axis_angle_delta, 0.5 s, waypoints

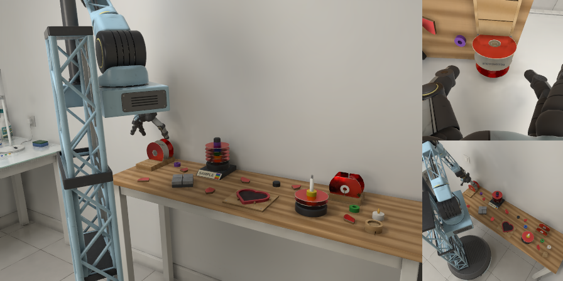R 320 589 972, 35 23 -91, -53 85 1, 131, tips 0 -78 176, 30 125 157, 0 76 178, -30 124 157. Camera -195 -1181 1403, 42 87 -25, 90 -44 -3

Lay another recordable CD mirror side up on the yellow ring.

position: -0.3 0.5 -1.0; rotation: 0.91 0.39 0.14 0.3; gripper: 13.1; thumb: 0.0 -0.1 0.0; index: 0.0 0.0 0.0; middle: 0.0 0.0 0.0; ring: 0.0 0.0 0.0
